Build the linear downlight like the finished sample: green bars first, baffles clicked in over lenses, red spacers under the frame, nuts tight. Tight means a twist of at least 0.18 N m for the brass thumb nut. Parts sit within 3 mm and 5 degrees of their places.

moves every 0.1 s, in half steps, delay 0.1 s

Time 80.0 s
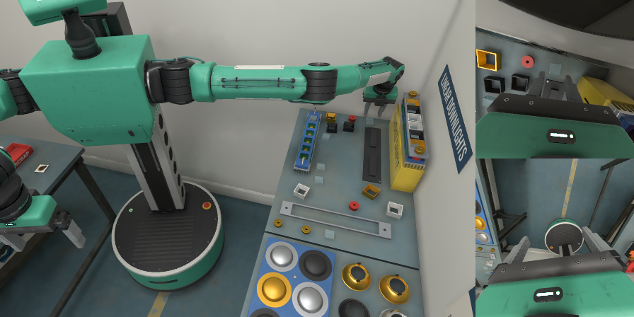C547 R399633320500600501400500497110e311589352 L622696489504599517597500477041e546617429

hold
hold
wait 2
L499508504
L498520506500498500500
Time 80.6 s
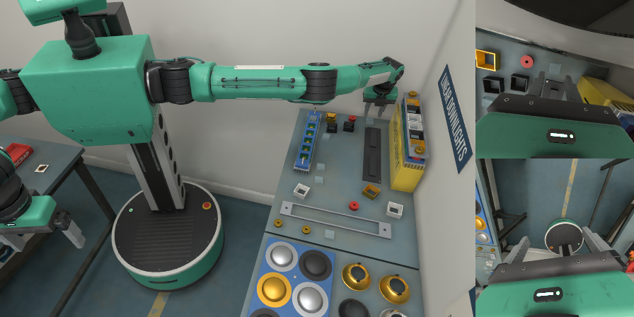C547 R399633320500600501400500497110e311589352 L622696489504599517597500477041e546617429

L500532508
L500540508
L500532506
L499518504
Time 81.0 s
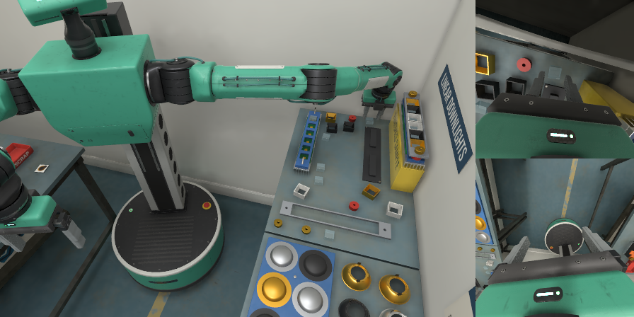C547 R399633320500600501400500497110e311589352 L623703490504599517598500478041e547619432

L497506503
hold
L498498501
hold
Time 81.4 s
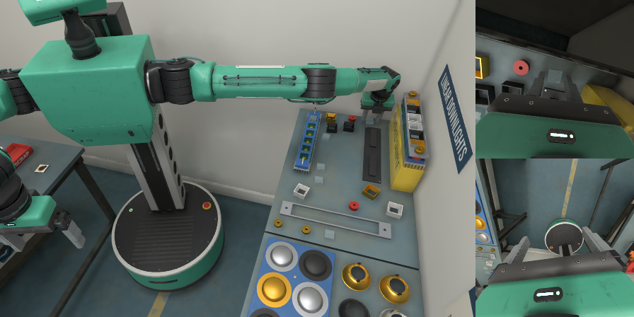C547 R398633320500600501400500497110e311589352 L623706490504599517598500478041e547620434

hold
hold
L498496501500500500482
hold
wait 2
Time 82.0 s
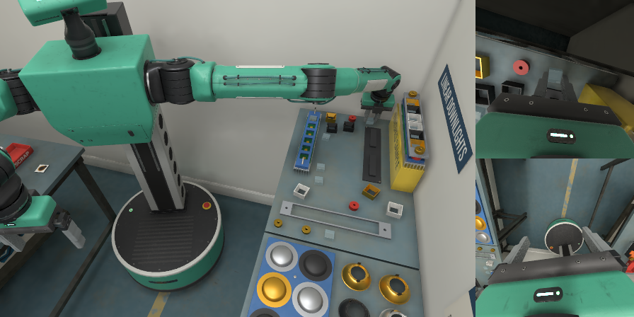C547 R398633320500600501400500497110e311589352 L623705491504599517598500478027e547620434

L498492501
L496478499e499490496
L485458494
L468438487
L444438484500502500500
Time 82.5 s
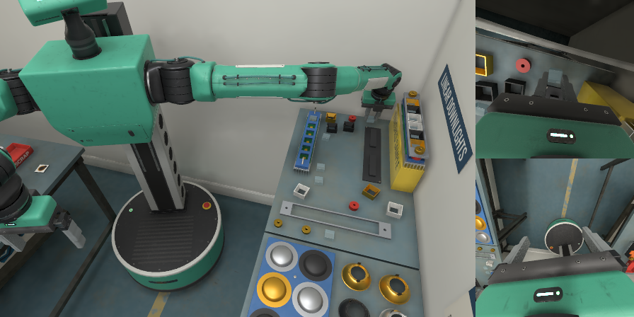C547 R399633320500600501400500497110e311590352 L622702490504599517598500478027e546618431

L417458484500504500500
L399480488500506500500
L391492487e469462428
L389498489501504502500e468458439
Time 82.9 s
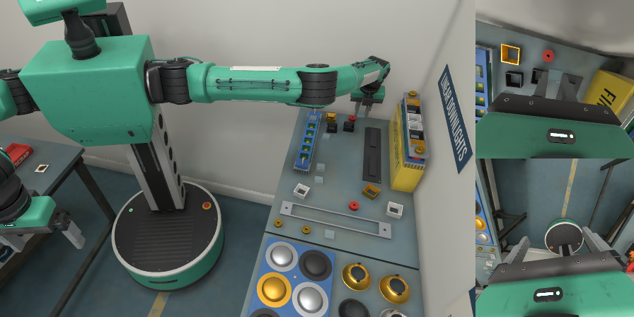C547 R398633320500600501400500497110e311590352 L607692486505599516597499475027e541610415

L391500489501506502500e468462445
L391500489499506502500
L389500487499506502500
L393502488
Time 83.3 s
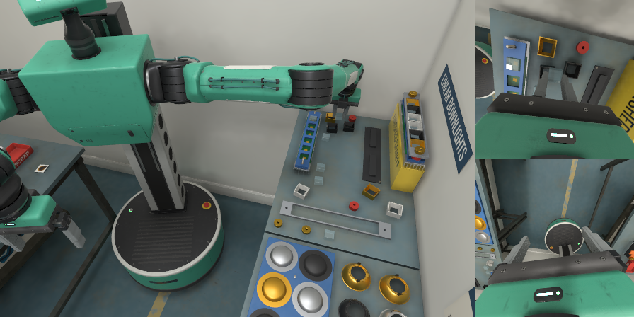C547 R398633320500600501400500497110e311589352 L585692483506598516596499472027e535602403

L399504489502504501500
L417508493500504500500
L443512496
L471512498
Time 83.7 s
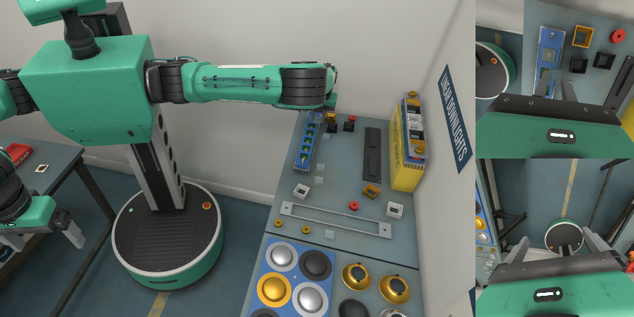C547 R398633320500600501400500497110e311589352 L564693481506598517595499469027e529597396

L489506501
hold
hold
hold
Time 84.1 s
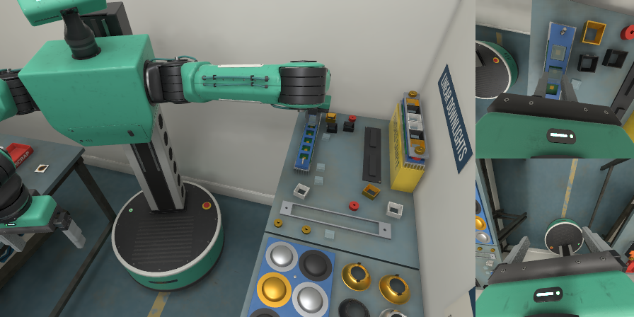C547 R399633320500600501400500497110e311589352 L561695480506598516595499468027e529596396

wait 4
L499506502
L499512502
L499514502
L499512502e503498505
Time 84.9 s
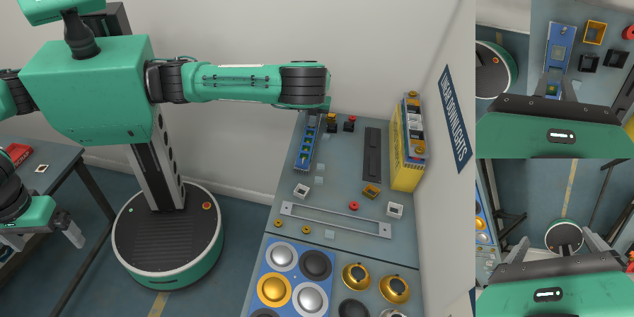C547 R398633320500600501400500497110e311589352 L561697480506598516595499469027e529597396

L498512501
L498510499
hold
L499500502
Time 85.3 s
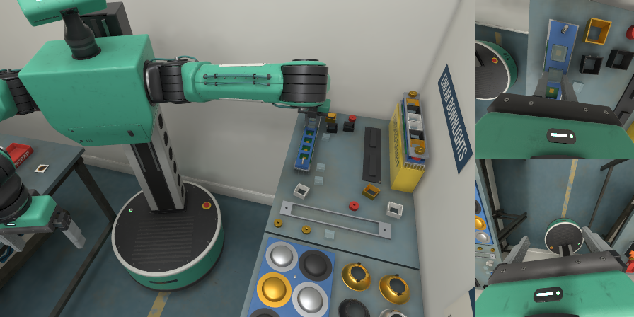C547 R398633320500600501400500497110e311589352 L561699480506598516595499468027e530597398

hold
hold
hold
L498498501500500500511
hold
